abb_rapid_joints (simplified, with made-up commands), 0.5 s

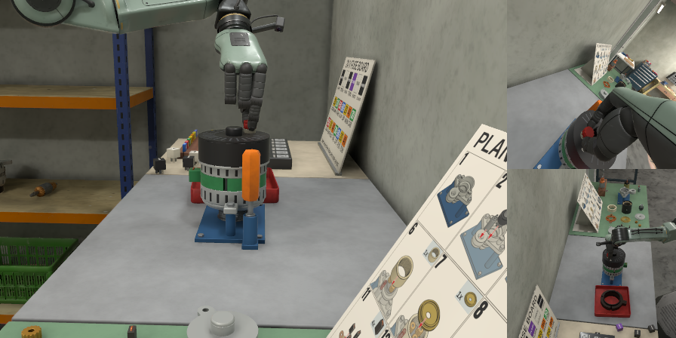R joints 4 30 70 -38 -106 95, 640 -169 195, 1 0 -100, -32 -95 0, 8, tips 18 36 148, 21 75 150, 8 53 78, -13 50 69. Torso joints 817. Base. Camera 238 -950 323, 45 86 -25, 89 -46 2
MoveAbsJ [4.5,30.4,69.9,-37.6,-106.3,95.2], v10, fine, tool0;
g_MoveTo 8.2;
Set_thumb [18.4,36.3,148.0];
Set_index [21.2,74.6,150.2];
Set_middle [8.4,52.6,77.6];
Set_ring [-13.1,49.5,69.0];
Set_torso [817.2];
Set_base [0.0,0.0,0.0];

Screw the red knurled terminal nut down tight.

MoveAbsJ [5.0,33.8,64.1,-36.0,-109.5,103.4], v50, fine, tool0;
g_MoveTo 12.6;
Set_thumb [18.9,33.8,148.0];
Set_index [20.6,77.5,150.0];
Set_middle [8.4,52.6,79.6];
Set_ring [-13.1,49.6,71.1];
Set_base [0.1,0.0,0.0];
